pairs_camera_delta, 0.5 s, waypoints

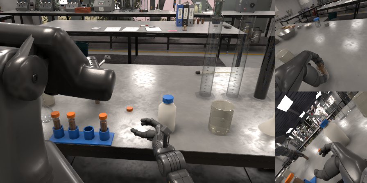R 6 136 836, -81 -18 56, 59 -36 73, 50, tips 15 14 124, 24 79 125, 6 79 125, -10 40 66, -21 39 60. L -218 -5 1126, 25 74 63, 71 30 -64, 31, tips 15 -24 124, 23 -71 125, 6 -70 125, -10 -40 66, -22 -39 60. Camera 568, 0 -90 -44

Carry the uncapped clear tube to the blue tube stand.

R: position x=+0 y=+0 z=+0 grip=+1 thumb thumb_x=+0 thumb_y=+0 thumb_z=+0 index index_x=+0 index_y=-1 index_z=+0 middle middle_x=+0 middle_y=+0 middle_z=+0 ring ring_x=+0 ring_y=+0 ring_z=+0 little little_x=+0 little_y=+0 little_z=+0 | L: position x=+0 y=+0 z=+0 rotation rx=+0.1 ry=+0.0 rz=+0.0 grip=-7 thumb thumb_x=+0 thumb_y=-1 thumb_z=+0 index index_x=+0 index_y=+8 index_z=+0 middle middle_x=+0 middle_y=+5 middle_z=+0 ring ring_x=+0 ring_y=+0 ring_z=-1 little little_x=+0 little_y=+0 little_z=+0
